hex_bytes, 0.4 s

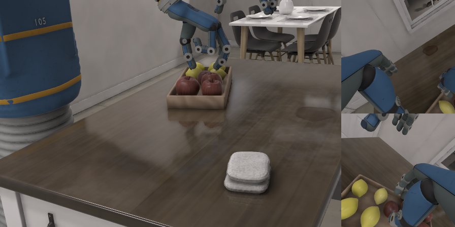R 98 330 1407, 4 100 -1, 96 -4 -28, 61, tips 27 32 198, 42 118 200, 11 118 199, -18 65 106. L 246 168 1519, 0 100 0, -86 0 50, 154, tips 27 17 196, 37 -167 198, 7 -168 200, -22 -169 194. Camera 429, -2 34 94, 100 6 0

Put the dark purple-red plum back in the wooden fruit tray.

7425D04DB8008008007C48007B380080085A80080084D800800800800800800800800800800000800800800800800800800800800800800800
